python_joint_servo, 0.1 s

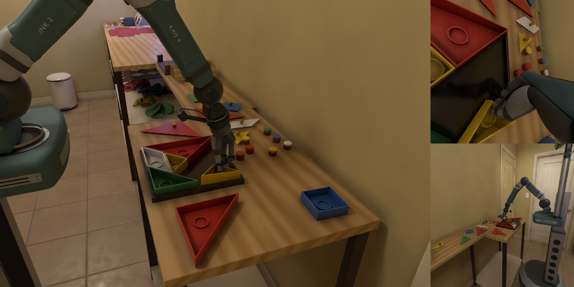R joints 0 38 112 13 -45, 545 -12 28, -17 -43 -89, 71 57 -41, 0, tips 15 31 125, 21 43 119, 5 45 117. Torso joints 686. Base. Camera 266 -731 532, 29 83 -48, 94 -34 -1
arm.servo_j([-0.004, 0.670, 1.952, 0.221, -0.793])
arm.gripper.move(0.000)
arm.move_thumb(0.015, 0.031, 0.125)
arm.move_index(0.021, 0.043, 0.119)
arm.move_middle(0.005, 0.045, 0.117)
torso.move(0.686)
base.move(0.000, 0.000, 0.000)

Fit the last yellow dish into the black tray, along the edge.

arm.servo_j([-0.003, 0.665, 1.965, 0.196, -0.808])
arm.move_thumb(0.016, 0.037, 0.124)
arm.move_index(0.020, 0.040, 0.117)
arm.move_middle(0.005, 0.043, 0.116)
